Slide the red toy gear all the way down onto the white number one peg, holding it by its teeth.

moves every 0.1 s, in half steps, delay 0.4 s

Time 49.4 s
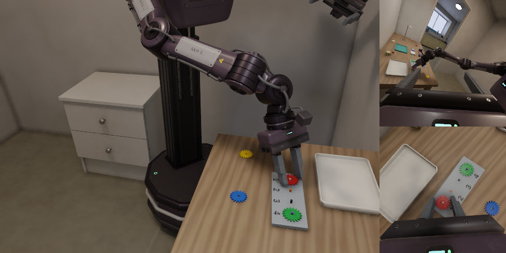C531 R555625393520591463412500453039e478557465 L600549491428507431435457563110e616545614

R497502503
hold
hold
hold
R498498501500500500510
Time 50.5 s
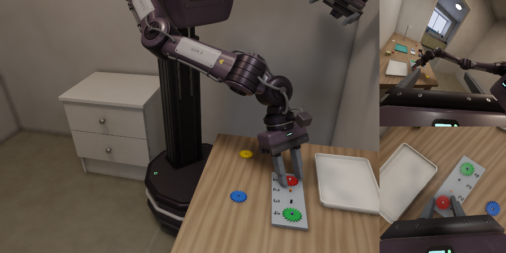C531 R555626393520591463412500453045e478557465 L600549491428507431435457563110e616545614

R493448513
R486434521
R482430531
R476436537
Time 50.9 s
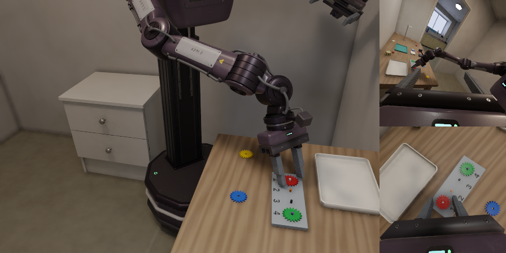C531 R555625393520591463412500453047e478557465 L600549491428507431435457563110e616545614

R477452535e490514506
R481470526
R490486516
hold
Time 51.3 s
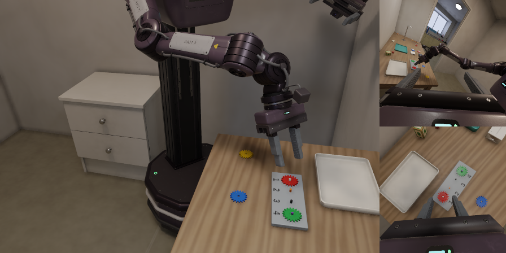C531 R553612397520591462412500453047e473558463 L600549491428507431435457563110e616545614

R499498504500500500500
hold
hold
hold
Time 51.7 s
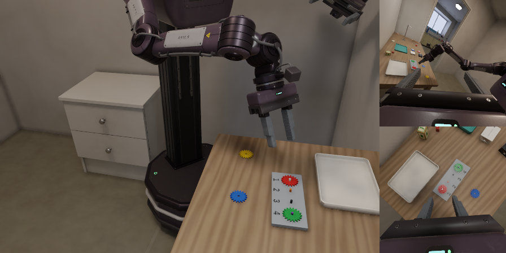C531 R550605402520591462412500453047e470560464 L600549491428507431435457563110e616545614

hold
hold
hold
hold
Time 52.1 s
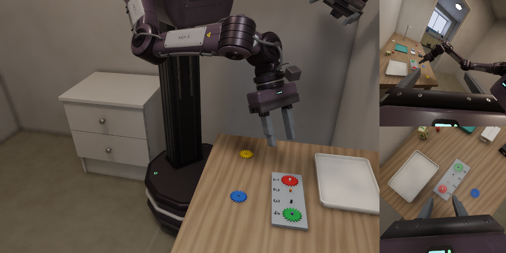C531 R550605402520591462412500453047e470560464 L600549491428507431435457563110e616545614

hold
hold
hold
hold
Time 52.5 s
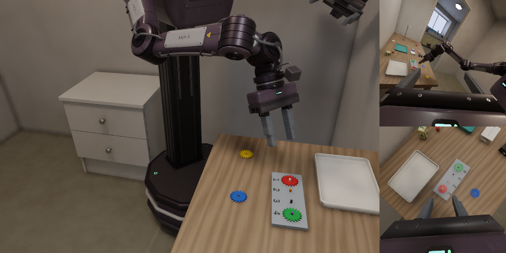C531 R550605402520591463412500453047e471560464 L600549491428507431435457563110e616545614

hold
hold
hold
hold
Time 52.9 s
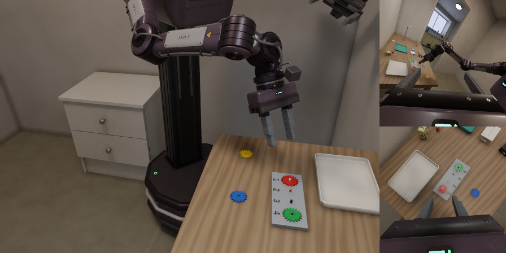C531 R550605402520591463412500453047e471560464 L600549491428507431435457563110e616545614

done
